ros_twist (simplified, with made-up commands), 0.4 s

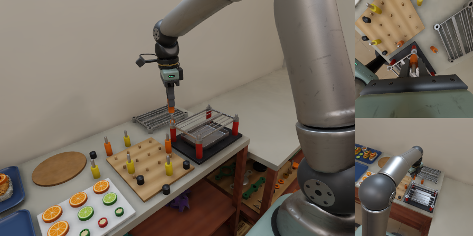R 533 -14 179, 0 0 -100, 87 -49 0, 20. Base. Camera 0 391 471, 69 -55 -47, -65 -76 -5

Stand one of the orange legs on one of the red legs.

twist: {linear: {x: 0.002, y: -0.003, z: -0.052}, angular: {x: 0.00, y: 0.00, z: 0.00}}
gripper: {position: 0.011}
cmd_vel: {linear: {x: 0.000, y: 0.000}, angular: {z: 0.000}}
